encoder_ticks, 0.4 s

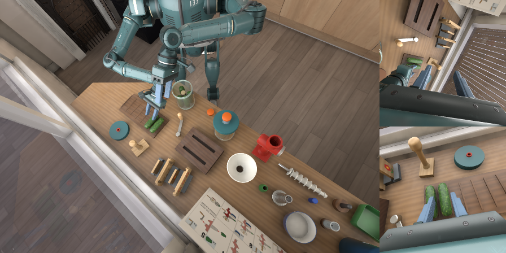R joints 70 29 -79 100 -150 104 96, 556 -177 76, 55 -41 -72, -57 -82 3, 38. L joints 112 14 -88 79 -98 71 138, 588 -33 325, 59 -27 -76, 71 -26 65, 54. Torso joints 409. Base. Camera 906 170 885, -33 -15 -93, -7 99 -14
2844,2382,1151,3191,341,3226,3144,38,3322,2209,1049,2946,931,2860,3618,54,409,0,0,2048

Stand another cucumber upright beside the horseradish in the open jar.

2844,2382,1151,3191,341,3226,3144,38,3327,2202,1049,2933,903,2845,3663,54,409,0,0,2048
